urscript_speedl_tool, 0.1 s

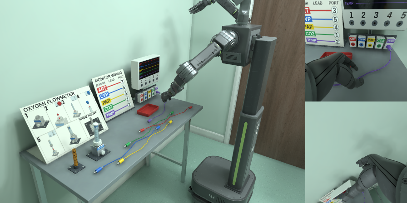R 326 25 1948, -78 34 -53, -40 40 83, 81, tips 13 -10 103, 18 89 104, 3 90 105, -11 90 102, -24 88 86. L 115 655 1544, 20 79 58, 98 -14 -15, 15, tips 13 -20 104, 13 -59 105, 5 -37 62, -8 -34 56, -18 -32 50. Base. Camera 736, 1 40 92, 100 -1 0

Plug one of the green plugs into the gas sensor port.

speedl(in_tool([0.000, 0.000, 0.000, 0.00, 0.00, 0.00]), a=5) # right
rq_move(0) # right
set_thumb([0.000, 0.000, 0.000]) # right
set_index([0.000, 0.000, 0.000]) # right
set_middle([0.000, 0.000, 0.000]) # right
set_ring([0.000, 0.000, 0.000]) # right
set_little([0.000, 0.000, 0.000]) # right
speedl(in_tool([-0.160, 0.078, -0.090, -0.26, -0.15, 0.73]), a=5) # left
rq_move(208) # left
set_thumb([0.000, 0.000, 0.000]) # left
set_index([0.000, 0.000, 0.000]) # left
set_middle([0.000, 0.000, 0.000]) # left
set_ring([0.000, 0.000, 0.000]) # left
set_little([0.000, 0.000, 0.000]) # left
set_base([0.000, 0.000, 0.00])
